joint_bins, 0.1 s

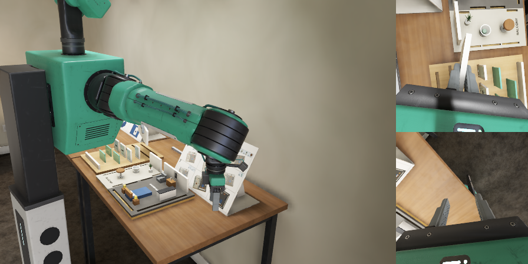R joints 67 92 -100 134 -114 66 84, 321 -421 154, 0 0 -100, -61 -79 0, 52. L joints 65 60 -81 100 103 -75 102, 517 281 177, -21 -41 -89, -92 39 4, 10. Torso joints 765. Base. Camera -410 -1091 757, 65 68 -33, 73 -68 3

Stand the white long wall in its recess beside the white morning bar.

128 128 128 128 128 128 128 120 130 123 125 136 124 126 133 1 128 128 128 128
